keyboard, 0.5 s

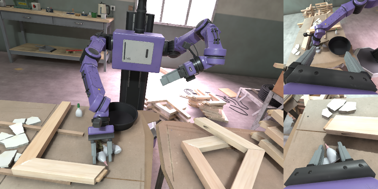R -90 525 453, 17 77 -62, -96 0 -27, 46. L 124 259 650, -82 57 3, 20 24 95, 94. Camera 545, 5 46 89, 99 -11 0

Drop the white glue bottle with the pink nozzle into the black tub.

R> x8
